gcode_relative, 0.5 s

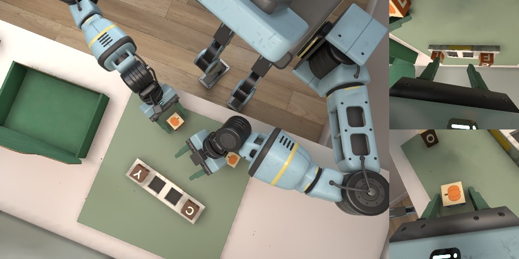R 437 23 868, 8 70 -71, 99 -11 0, 66. L 519 143 959, 66 -19 -73, 27 96 0, 66. Base. Camera 496 155 1839, -8 -7 -99, -65 76 0

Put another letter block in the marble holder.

T1 G91 G1 X-1.6 Y-24.5 Z37.8
T2 G91 G1 X-21.8 Y-22.4 Z-3.3 A0.0 B0.4 C1.5 S65.9
